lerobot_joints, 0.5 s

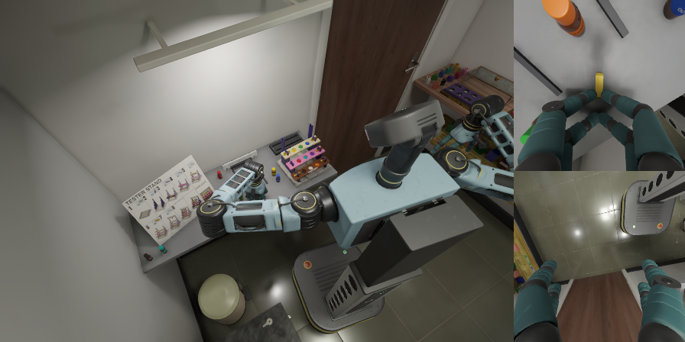R joints 107 133 -83 139 -83 112 97, 193 -452 215, 0 0 -100, 2 100 0, 112, tips 19 -66 131, 19 66 131, -19 66 131, -19 -66 131. L joints 84 80 -109 122 -105 69 -75, 364 322 14, 0 0 -100, -50 -86 0, 4, tips 18 9 130, 19 -11 130, -19 -6 129, -19 5 129. Torso joints 662. Base. Camera -241 421 1061, 58 -11 -81, -29 -95 -8
{"right_j1.pos": 107.4, "right_j2.pos": 133.4, "right_j3.pos": -83.1, "right_j4.pos": 138.9, "right_j5.pos": -82.7, "right_j6.pos": 111.6, "right_j7.pos": 97.2, "right_grip.pos": 100, "right_thumb_x.pos": 18.6, "right_thumb_y.pos": -65.9, "right_thumb_z.pos": 131.1, "right_index_x.pos": 18.6, "right_index_y.pos": 65.8, "right_index_z.pos": 131.2, "right_middle_x.pos": -18.6, "right_middle_y.pos": 65.7, "right_middle_z.pos": 131.2, "right_ring_x.pos": -18.6, "right_ring_y.pos": -65.8, "right_ring_z.pos": 131.2, "left_j1.pos": 83.7, "left_j2.pos": 79.8, "left_j3.pos": -109.1, "left_j4.pos": 121.7, "left_j5.pos": -105.1, "left_j6.pos": 69.3, "left_j7.pos": -75.3, "left_grip.pos": 4, "left_thumb_x.pos": 18.3, "left_thumb_y.pos": 9.2, "left_thumb_z.pos": 130.0, "left_index_x.pos": 18.6, "left_index_y.pos": -10.9, "left_index_z.pos": 130.3, "left_middle_x.pos": -18.6, "left_middle_y.pos": -5.6, "left_middle_z.pos": 128.5, "left_ring_x.pos": -18.6, "left_ring_y.pos": 5.2, "left_ring_z.pos": 128.8, "t1.pos": 662.0, "forward.pos": 0.0, "left.pos": 0.0, "turn_left.pos": 0.0}

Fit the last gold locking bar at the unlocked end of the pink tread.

{"right_j1.pos": 107.4, "right_j2.pos": 133.4, "right_j3.pos": -83.2, "right_j4.pos": 138.9, "right_j5.pos": -82.8, "right_j6.pos": 111.6, "right_j7.pos": 97.1, "right_grip.pos": 100, "right_thumb_x.pos": 18.6, "right_thumb_y.pos": -65.8, "right_thumb_z.pos": 131.2, "right_index_x.pos": 18.6, "right_index_y.pos": 65.7, "right_index_z.pos": 131.2, "right_middle_x.pos": -18.6, "right_middle_y.pos": 65.7, "right_middle_z.pos": 131.2, "right_ring_x.pos": -18.6, "right_ring_y.pos": -65.7, "right_ring_z.pos": 131.2, "left_j1.pos": 86.7, "left_j2.pos": 79.2, "left_j3.pos": -106.0, "left_j4.pos": 123.8, "left_j5.pos": -101.7, "left_j6.pos": 74.5, "left_j7.pos": -78.3, "left_grip.pos": 0, "left_thumb_x.pos": 18.3, "left_thumb_y.pos": -1.3, "left_thumb_z.pos": 125.5, "left_index_x.pos": 18.6, "left_index_y.pos": 6.7, "left_index_z.pos": 121.7, "left_middle_x.pos": -18.6, "left_middle_y.pos": 6.9, "left_middle_z.pos": 122.0, "left_ring_x.pos": -18.6, "left_ring_y.pos": -7.4, "left_ring_z.pos": 122.3, "t1.pos": 662.0, "forward.pos": 0.0, "left.pos": 0.0, "turn_left.pos": 0.0}
